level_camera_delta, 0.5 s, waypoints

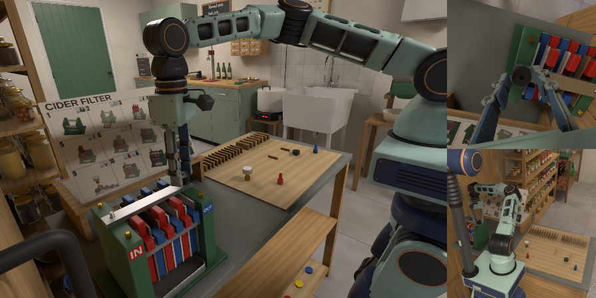R -108 255 495, 0 100 0, -25 0 -97, 45. Base. Camera 486, -2 38 93, 100 4 0

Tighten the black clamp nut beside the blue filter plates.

R500500500500500500458
